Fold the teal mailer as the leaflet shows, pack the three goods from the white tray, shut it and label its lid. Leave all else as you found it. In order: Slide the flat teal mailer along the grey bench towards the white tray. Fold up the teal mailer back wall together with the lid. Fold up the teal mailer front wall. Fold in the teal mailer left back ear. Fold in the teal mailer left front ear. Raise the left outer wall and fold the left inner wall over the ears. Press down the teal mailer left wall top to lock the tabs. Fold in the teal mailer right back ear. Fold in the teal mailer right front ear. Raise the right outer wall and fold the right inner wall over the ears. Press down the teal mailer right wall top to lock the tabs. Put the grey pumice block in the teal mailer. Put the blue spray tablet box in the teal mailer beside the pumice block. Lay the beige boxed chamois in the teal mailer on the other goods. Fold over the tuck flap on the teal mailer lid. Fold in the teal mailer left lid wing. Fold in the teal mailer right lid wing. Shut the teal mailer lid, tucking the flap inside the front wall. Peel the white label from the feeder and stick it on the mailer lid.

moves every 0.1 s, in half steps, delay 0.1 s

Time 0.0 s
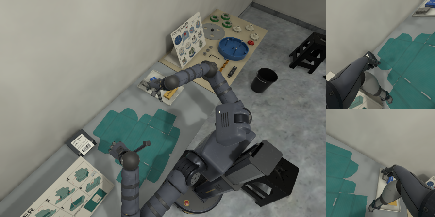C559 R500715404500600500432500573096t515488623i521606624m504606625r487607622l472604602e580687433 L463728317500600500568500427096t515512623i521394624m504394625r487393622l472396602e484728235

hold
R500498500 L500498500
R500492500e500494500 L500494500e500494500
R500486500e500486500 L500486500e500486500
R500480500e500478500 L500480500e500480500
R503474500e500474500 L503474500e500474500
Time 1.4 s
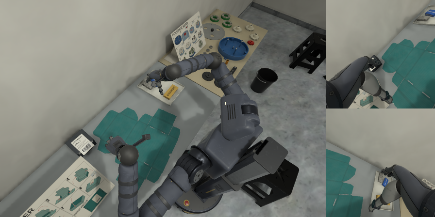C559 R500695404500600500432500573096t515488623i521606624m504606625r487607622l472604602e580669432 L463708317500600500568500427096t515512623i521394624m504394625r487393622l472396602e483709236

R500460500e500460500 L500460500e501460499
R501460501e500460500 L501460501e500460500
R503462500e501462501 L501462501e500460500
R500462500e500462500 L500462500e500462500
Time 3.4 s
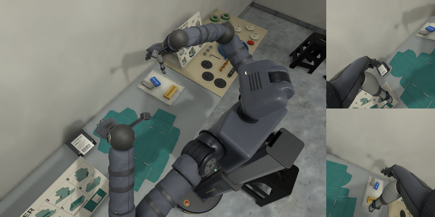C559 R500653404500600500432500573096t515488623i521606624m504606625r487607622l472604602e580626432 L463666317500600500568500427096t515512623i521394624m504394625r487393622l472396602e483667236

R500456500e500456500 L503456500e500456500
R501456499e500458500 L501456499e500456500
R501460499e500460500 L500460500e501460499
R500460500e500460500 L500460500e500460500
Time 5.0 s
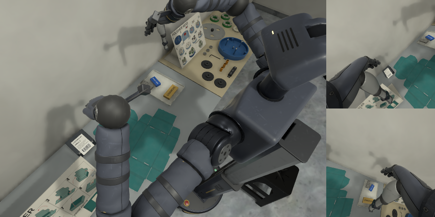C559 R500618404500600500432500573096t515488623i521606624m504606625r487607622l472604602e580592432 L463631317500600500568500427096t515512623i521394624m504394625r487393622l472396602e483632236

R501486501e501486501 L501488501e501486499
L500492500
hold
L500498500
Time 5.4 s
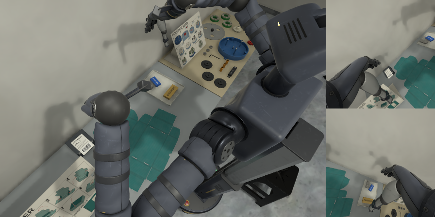C559 R500615404500600500432500573096t515488623i521606624m504606625r487607622l472604602e580588433 L463628317500600500568500427096t515512623i521394624m504394625r487393622l472396602e484629235

hold
hold
B502500502
B509500513
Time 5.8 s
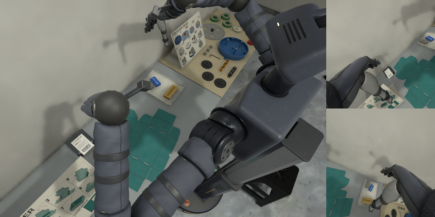C559 R500615404500600500432500573096t515488623i521606624m504606625r487607622l472604602e580588433 L463628317500600500568500427096t515512623i521394624m504394625r487393622l472396602e484629235

B521501531
R492502503 B533501549
L487504502 B540502557
R484506502 B541502558
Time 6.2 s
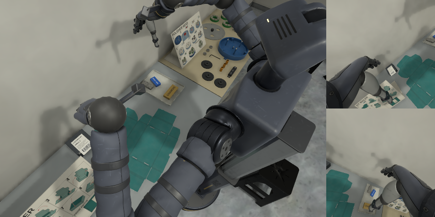C559 R486615400499600500425499566096t515488623i521606624m504606625r487607622l472604602e565588437 L458628310499600500575500434096t515512623i521394624m504394625r487393622l472396602e485629232

R493502499 B536502552
B526501538
R515492495 B513501520
L517494497 B503500511
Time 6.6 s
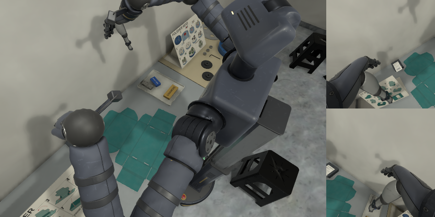C559 R462616394501600500416501555096t515488623i521606624m504606625r487607622l472604602e536588441 L447629301501600500584499445096t515512623i521394624m504394625r487393622l472396602e489629227

R517494502 L514494503 B499500518
R509498503 L509496503 B499500536
R496502499 B500500553
R489502492 B500500563
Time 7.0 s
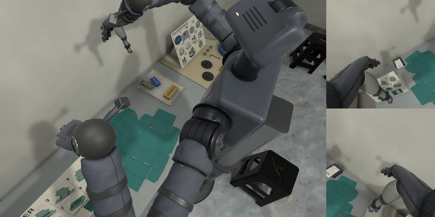C559 R461615386500600500413500548096t515488623i521606624m504606625r487607622l472604602e529588439 L453628292500600500587500451096t515512623i521394624m504394625r487393622l472396602e495629222

L493504490 B500500567
B500500565
B500500558
B500500546
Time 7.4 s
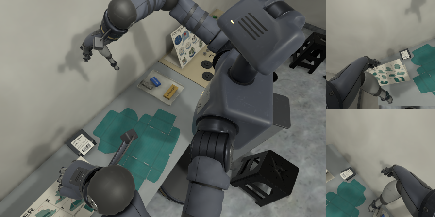C559 R451615361500600500405500530096t515488623i521606624m504606625r487607622l472604602e509588427 L462629267500600500595500469096t515512623i521394624m504394625r487393622l472396602e518629208

B500500530
L496500507 B500500513
R496502507 L494500506
hold
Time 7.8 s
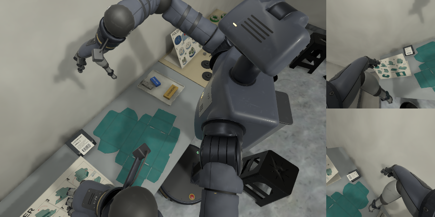C559 R450615352500600500403500523096t515488623i521606624m504606625r487607622l472604602e501588420 L468628259500600500597500477096t515512623i521394624m504394625r487393622l472396602e531629203

hold
hold
hold
R500500497
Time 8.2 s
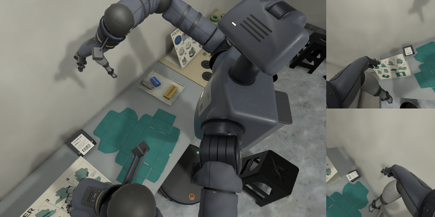C559 R451615353500600500403500523096t515488623i521606624m504606625r487607622l472604602e501588421 L468628260500600500597500477096t515512623i521394624m504394625r487393622l472396602e530629203

hold
L499500501
hold
hold
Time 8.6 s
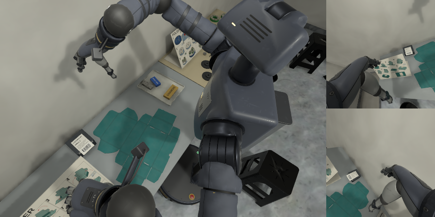C559 R450615353500600500403500523096t515488623i521606624m504606625r487607622l472604602e501588421 L468628260500600500597500477096t515512623i521394624m504394625r487393622l472396602e530629203

R503504497499500499500
R503514491493500496500
R504528482486500492500e497512506
R506542473477502486500e496516507
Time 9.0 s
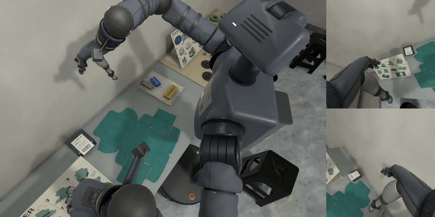C559 R451617351502600496403503523096t515488623i521606624m504606625r487607622l472604602e500589421 L468628260500600500597500477096t515512623i521394624m504394625r487393622l472396602e530629203

R512554462468504481500e493526507
R520564453461508474500e490536507
R527570446455512468500e490542510
R535574437448516462500e492548514
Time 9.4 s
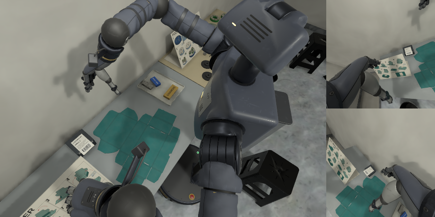C559 R455629341517594472406524524096t515488623i521606624m504606625r487607622l472604602e499594422 L468628260500600500597500477096t515512623i521394624m504394625r487393622l472396602e530629203

R542574430442522453500e492556514
R549568428439530442500e493564516
R554558427438538432500e496566516
R552548428436546422500e499572516
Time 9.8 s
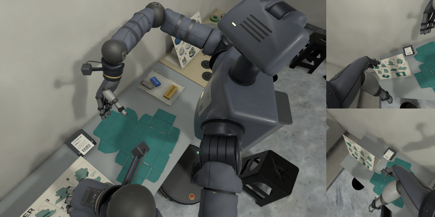C559 R465643324538562432428566521096t515488623i521606624m504606625r487607622l472604602e497606425 L468628260500600500597500477096t515512623i521394624m504394625r487393622l472396602e530629203

R544538434437554412500e503576520
R536534443441560402500e509582520
R522532454447564394500e513584518
R505536466452568385500e516584512
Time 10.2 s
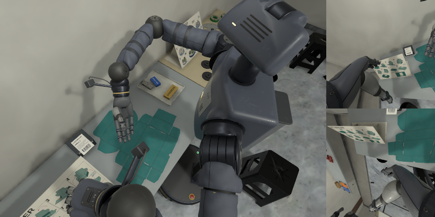C559 R473649309523501403491600499096t515488623i521606624m504606625r487607622l472604602e498622429 L468628260500600500597500477096t515512623i521394624m504394625r487393622l472396602e530629203

R491548480456572378500e523584516
R481564493462572372500e527582515
R479586508466572371500e531580513
R485608519472572370500
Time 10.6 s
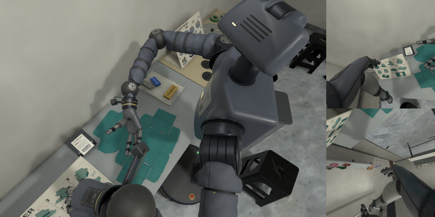C559 R468660306456479412561565454096t515488623i521606624m504606625r487607622l472604602e502639432 L468628260500600500597500477096t515512623i521394624m504394625r487393622l472396602e530629203

R494628530479570372500
R509642537482568375500
R529650542486568381500
R551652548493566388500e544558506
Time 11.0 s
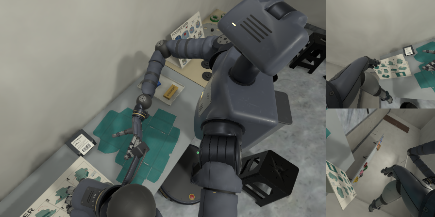C559 R466690314420531448553493415096t515488623i521606624m504606625r487607622l472604602e510655433 L468628260500600500597500477096t515512623i521394624m504394625r487393622l472396602e530629203

R569648549498562395500e540546505
R583638549502558405500e538542503
R593622545504554415500e538540503
R596602542508548425500e534534502
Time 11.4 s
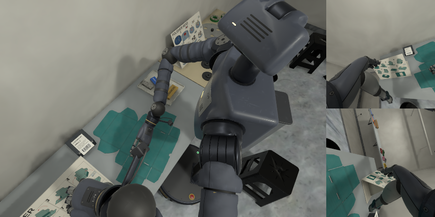C559 R483724325448583479494472404096t515488623i521606624m504606625r487607622l472604602e520667435 L468628260500600500597500477096t515512623i521394624m504394625r487393622l472396602e530629203

R593584539510542435500e530528501
R587568533512534447500e526522502
R574552527510528457500e520516500
R557536521508520469500e514512500
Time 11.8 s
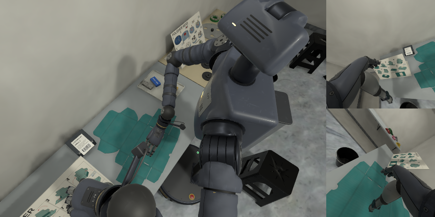C559 R504742333486599495457489410096t515488623i521606624m504606625r487607622l472604602e527673435 L468628260500600500597500477096t515512623i521394624m504394625r487393622l472396602e530629203

R539522515505514480500e510508501
R520510508504506490500e504504498
R507504501e501500499
hold
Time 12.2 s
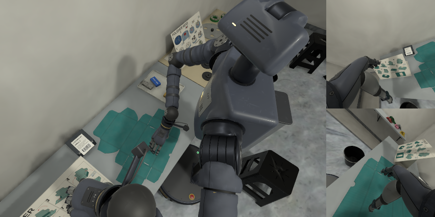C559 R512746336499600499449499414096t515488623i521606624m504606625r487607622l472604602e529675435 L468628260500600500597500477096t515512623i521394624m504394625r487393622l472396602e530629203

R499500499500500500500
hold
Lt502499500i500499499
Lt527482502i501494497m500494499r500498500
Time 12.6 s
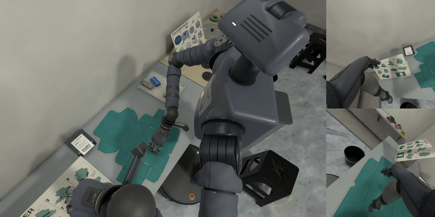C559 R512746336500600499449499414096t515488623i521606624m504606625r487607622l472604602e529675435 L468628260500600500597500477096t515512623i521394624m504394625r487393622l472396602e530629203

Lt554452492i503477488m500480496r499489496l498497498
Lt558424473i504470481m500466487r497475488l495493495
Lt527410455i504472479m500466484r496471483l491486488
Lt491425457i503485486m500477485l490485486
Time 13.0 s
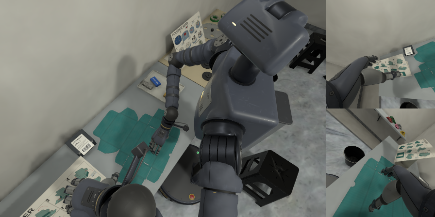C559 R512746336499600499449499414096t515488623i521606624m504606625r487607622l472604602e529675435 L468628260500600500597500477073t576457610i524370610m504368618r486376615l469393601e530629203

Lt477456474m500488491r498489491l493487488
Lt488486492i501499499m501495495r499496496l496494494
Lt492499504i501506506m501516511r500503503
Lt493508511i502512511m501570518r502536518l501516511
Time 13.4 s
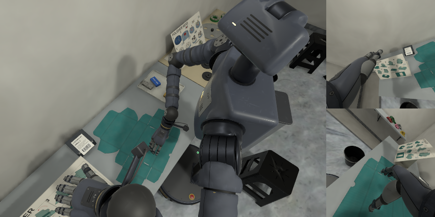C559 R512746336499600499449499414096t515488623i521606624m504606625r487607622l472604602e529675435 L468628260500600500597500477030t561399576i527360601m504350606r483360603l461380589e530629203

Lt485515516i502524517m501605484r505587505l509558513
Lt478520514i502520513m501588448r507597462l516581484
Lt481515508r505564440l514564456
Lt487509504i500508504r503520452
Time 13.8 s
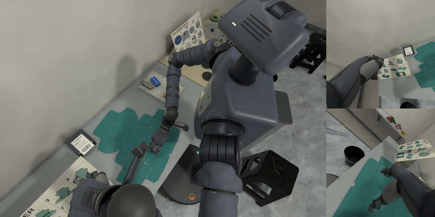C559 R512746336499600499449499414096t515488623i521606624m504606625r487607622l472604602e529675435 L468628260500600500597500477000t541416593i529383618m505459584r489457594l471452593e530629203

Lt494503501i500506503r500501482l504503477
Lt499502500m500499494r500499494
L500500500t500501500r500499496l501499496
L499502499t500501500r500499497
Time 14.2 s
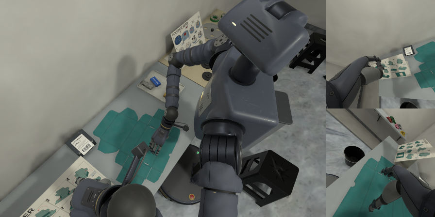C559 R512746336499600499449499414096t515488623i521606624m504606625r487607622l472604602e529675435 L468628260500600500597500477000t533421594i529390621m506460566r490463561l478464558e530629203

L494506500t500501500l500500498
L492510500500498500500l500500499
L486514500
L483520500500498503500l500499499e496512504
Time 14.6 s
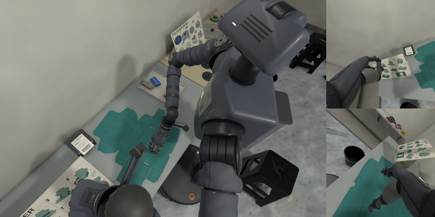C559 R512746336499600499449499414096t515488623i521606624m504606625r487607622l472604602e529675435 L467630260500600500597500477000t533422594i529390621m506459564r490462559l478463555e530629203

L477526500500496503500e493520504
L475530501e497516503
L472534501499498501500e497512503
L472540503497498503500e496516504
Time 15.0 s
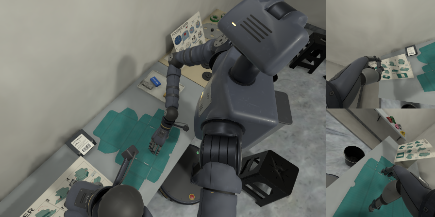C559 R512746336499600499449499414096t515488623i521606624m504606625r487607622l472604602e529675435 L461636260499600500598501479000t533422594i529390621m506459564r490462559l478462554e530632204

R501500501 L469544506499498504500e494520506
L466550509499498504500e494524506
L466554512496500504500e490524507
L469556515494502506500e489524509
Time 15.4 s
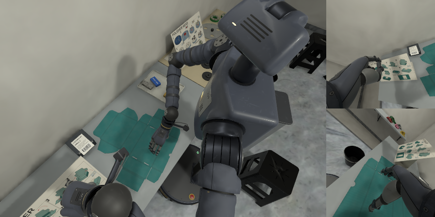C559 R512746336499600499449499414096t515488623i521606624m504606625r487607622l472604602e529675435 L454646261497600498598503481000t533422594i529390621m506459564r490462559l478462554e528636205

L471560519494504506500e487524510
L471562525494504506500e487526510
L472562529496506507500e488528513
L475564534495510509500e488530513
